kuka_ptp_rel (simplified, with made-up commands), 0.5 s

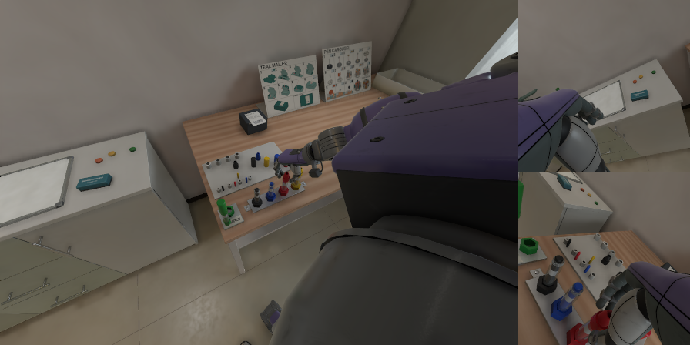R joints 72 103 -98 126 29 -21 55, 304 -392 99, 0 -1 -100, 99 12 -1, 30, tips 15 24 124, 24 69 125, 6 69 125, -10 40 66. L joints 96 60 -38 117 73 -106 44, 447 265 445, 0 0 -100, -100 0 0, 96, tips 15 12 123, 21 -106 124, 4 -106 125, -13 -107 122. Torso joints 496. Base. Head -45 50. Camera 104 -54 577, 45 -45 -77, -71 -71 0

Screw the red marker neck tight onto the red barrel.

R: PTP_REL {A1 -31.54, A2 0.71, A3 27.74, A4 -6.12, A5 53.95, A6 13.63, A7 -61.92}
R: GRIP(30.0)
L: PTP_REL {A1 0.25, A2 -0.05, A3 0.09, A4 0.01, A5 0.09, A6 -0.18, A7 0.03}
